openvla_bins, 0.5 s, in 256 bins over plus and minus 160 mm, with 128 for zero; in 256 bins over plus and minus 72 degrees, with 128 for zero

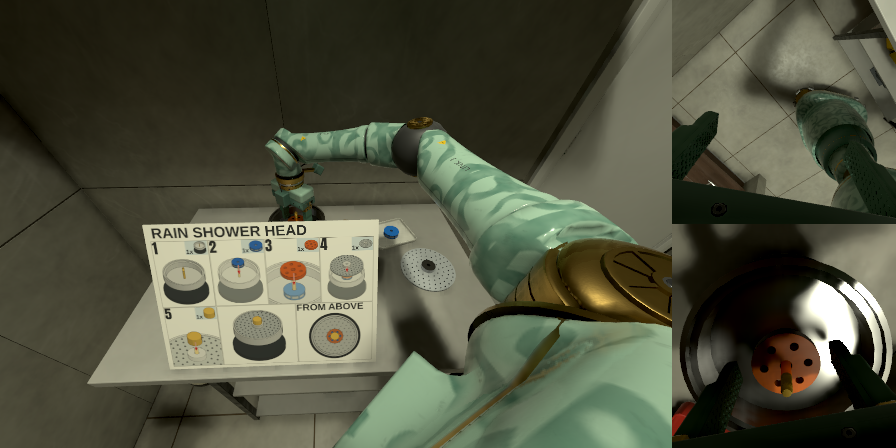R -112 -11 671, 0 75 67, 79 40 -45, 76. L -470 232 32, 0 74 67, 76 -44 49, 110. Base. Head -41 42. Camera 545, 0 -74 -67

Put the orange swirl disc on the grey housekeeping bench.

128 126 126 128 128 128 96 128 128 128 128 128 128 255 128 128 128 128 128
